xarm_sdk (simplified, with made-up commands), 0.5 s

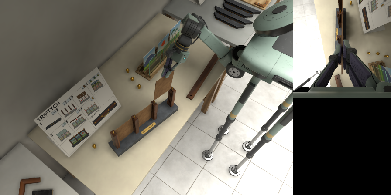R 455 429 375, 12 49 -86, 97 -23 0, 2. Base. Camera 89 1081 1360, 31 -42 -85, -80 -59 0
arm.set_servo_cartesian([455.5, 429.0, 375.4, 179.8, -30.4, 77.0])
arm.set_gripper_position(16)
base.move(0.0, 0.0, 0.0)

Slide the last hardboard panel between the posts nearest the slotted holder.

arm.set_servo_cartesian([455.0, 425.9, 366.6, 179.7, -30.4, 77.1])
arm.set_gripper_position(0)
base.move(-0.1, 0.1, 0.0)
